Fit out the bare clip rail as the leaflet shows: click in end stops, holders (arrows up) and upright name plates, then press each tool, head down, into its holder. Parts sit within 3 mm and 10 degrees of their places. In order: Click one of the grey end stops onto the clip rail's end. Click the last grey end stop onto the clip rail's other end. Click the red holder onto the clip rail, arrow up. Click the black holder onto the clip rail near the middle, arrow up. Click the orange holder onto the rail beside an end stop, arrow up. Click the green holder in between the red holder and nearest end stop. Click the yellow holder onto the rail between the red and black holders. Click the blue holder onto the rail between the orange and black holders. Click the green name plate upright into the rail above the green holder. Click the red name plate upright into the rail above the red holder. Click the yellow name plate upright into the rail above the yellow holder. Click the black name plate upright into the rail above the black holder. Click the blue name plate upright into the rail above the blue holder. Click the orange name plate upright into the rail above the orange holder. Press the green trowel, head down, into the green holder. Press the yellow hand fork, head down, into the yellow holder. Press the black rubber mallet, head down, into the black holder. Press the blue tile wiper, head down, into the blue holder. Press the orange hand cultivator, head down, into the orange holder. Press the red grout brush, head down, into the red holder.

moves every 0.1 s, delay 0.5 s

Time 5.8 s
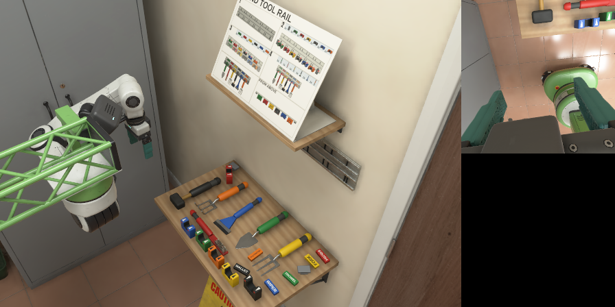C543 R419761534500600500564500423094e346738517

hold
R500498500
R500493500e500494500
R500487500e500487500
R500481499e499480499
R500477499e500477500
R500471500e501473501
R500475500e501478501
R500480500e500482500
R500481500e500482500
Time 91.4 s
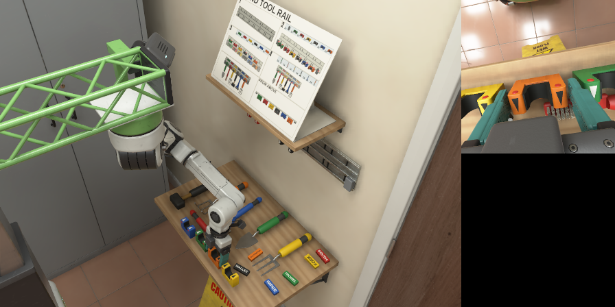C543 R486838473489599492442500582079e443747535

R504478501501500498490e498493505
R513467502505500493500e500491506
R523459504509500488500e507490506
R530458504511500486500e514492504
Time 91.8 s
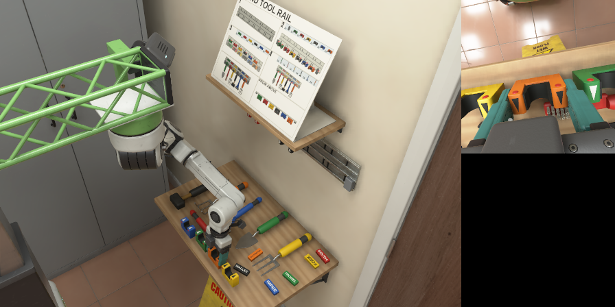C543 R486838473489599492442500582069e443747535

R532462504512499486500e518497501
R532464503512499485500
R533465503511499485500
R533466504511500485500
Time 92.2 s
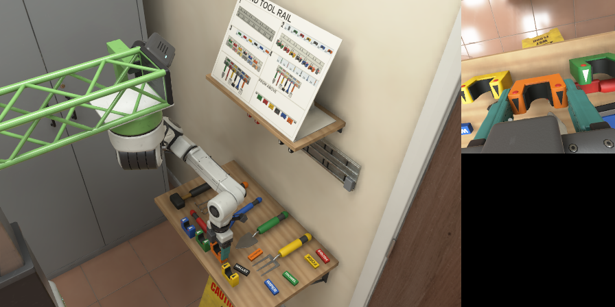C543 R490828473496600497443500582069e443744537

R532468504512500485500
R532468503512500485500e526500494
R532468503512499485500
R532468503511499485500
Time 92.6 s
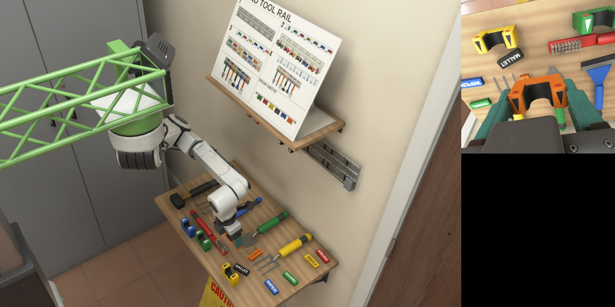C543 R503811475517598513442499581069e450742538

R532468503511500485500
R532468504512500485500
R531469504512500485500
R531468503512500484500
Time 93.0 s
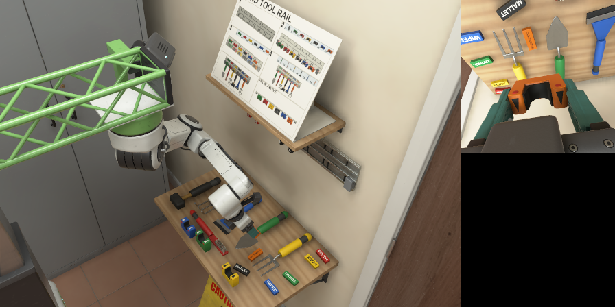C543 R517798476537589528441499581069e460741536

R532468503511500484500e526490493
R533467503511500485500e525489493
R533468504511500485500e516497492
R533467504511500485500e507507491
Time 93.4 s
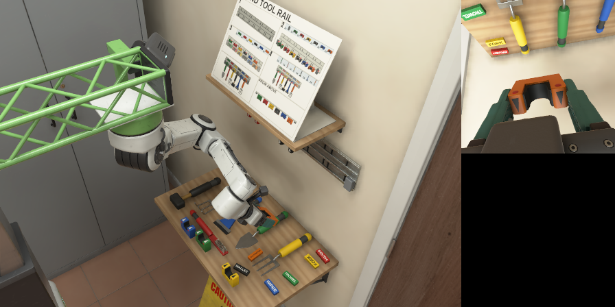C543 R530785477555573541441499580069e473738534

R533467504511499485500e508505492
R535466505512500484500e516492493
R537466505512500484500e519486495
R538467507511500485500e509498495
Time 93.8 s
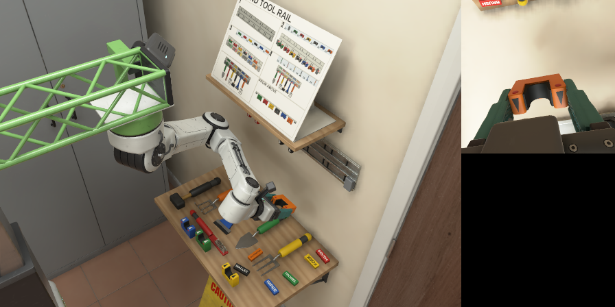C543 R544771478569552551440500580069e484734531

R538469508510500486500e498512494
R530480510507501490500e490518496
R520491510504501495500e489516498
R510498507e492509500
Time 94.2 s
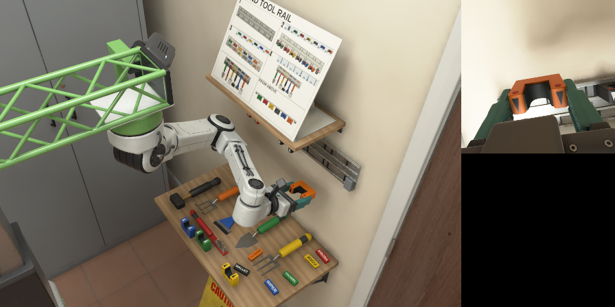C543 R559757480577526558440500580069e489734527

Re497503500
hold
R499500499500500500500
hold
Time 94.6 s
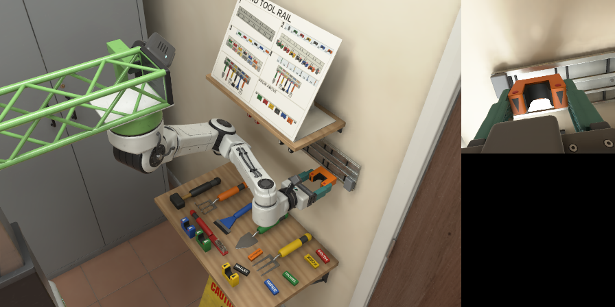C543 R573747484580506560440501580069e490736525

R502500501
R506500503500499501500
R507500504
R507499504
R505500503
R504502499
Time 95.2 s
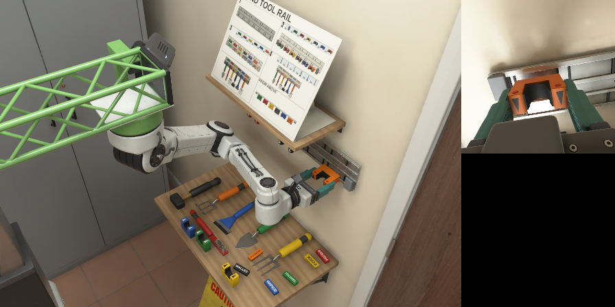C543 R575747485580505560440501580069e488738525

R503503498498501502500
R502500500496503505500
R501498501496504506500
R501498502497503504500
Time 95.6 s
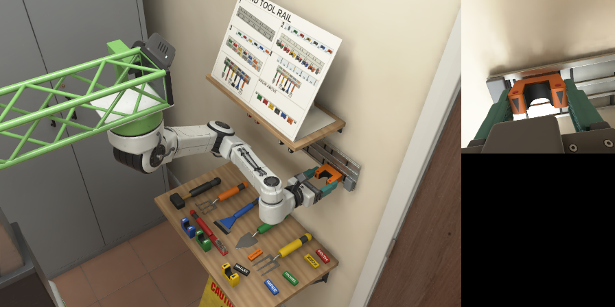C543 R577747486579506561439500579069e489738524

R501499501498501502500
R501499501499501501500
hold
hold
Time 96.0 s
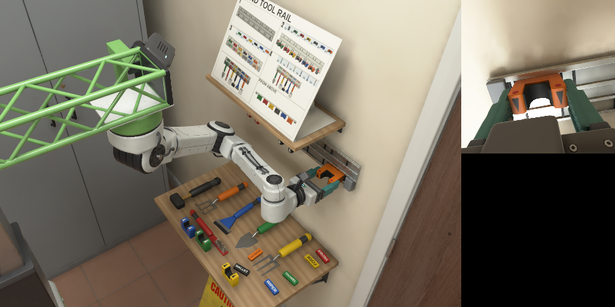C543 R578747486580510560440500580069e489738525

hold
R502499501
R504499503
R506499504
